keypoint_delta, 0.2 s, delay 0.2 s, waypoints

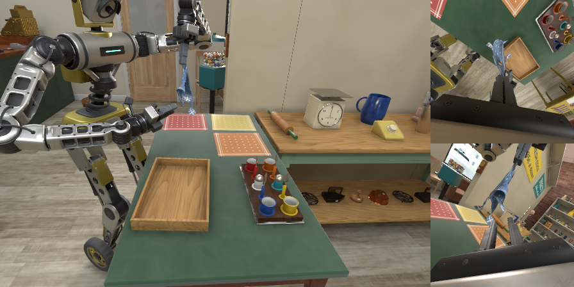R -148 297 830, 66 -14 74, 42 -75 -52, 25. L -117 141 933, -8 95 -30, 57 -20 -79, 2. Base. Camera 543, 2 46 89, 100 -4 0

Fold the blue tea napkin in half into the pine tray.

R517503530504484497494480497 L500501500498500504503498497 B500500500
